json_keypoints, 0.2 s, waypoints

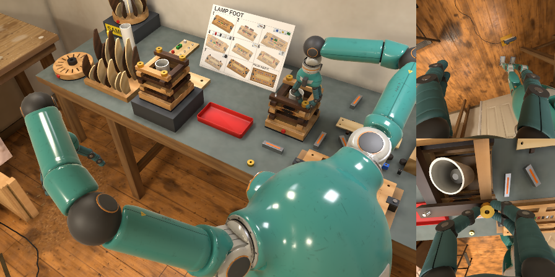R 403 -375 185, -1 0 -100, -93 -38 1, 17, tips 0 -17 145, 12 16 147, -12 18 147. L 401 457 359, 0 -1 -100, 0 -100 1, 126, tips 0 75 145, 12 -74 147, -12 -74 147. Base. Camera -316 449 1112, 60 -34 -73, -53 -84 -5
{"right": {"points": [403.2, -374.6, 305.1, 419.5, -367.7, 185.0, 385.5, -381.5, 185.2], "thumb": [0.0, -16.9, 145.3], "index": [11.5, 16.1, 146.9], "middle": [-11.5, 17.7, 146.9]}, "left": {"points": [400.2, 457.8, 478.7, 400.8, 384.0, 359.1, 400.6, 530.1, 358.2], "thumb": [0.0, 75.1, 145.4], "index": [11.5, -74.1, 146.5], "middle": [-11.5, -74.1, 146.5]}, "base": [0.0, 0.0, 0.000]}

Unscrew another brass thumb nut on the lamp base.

{"right": {"points": [403.3, -374.3, 305.5, 424.3, -365.4, 185.4, 380.6, -383.2, 185.7], "thumb": [0.0, -22.9, 145.4], "index": [11.5, 22.2, 146.6], "middle": [-11.5, 23.4, 146.5]}, "left": {"points": [400.8, 457.4, 478.2, 401.0, 384.3, 358.3, 400.9, 530.4, 358.2]}, "base": [0.4, 0.2, 0.000]}
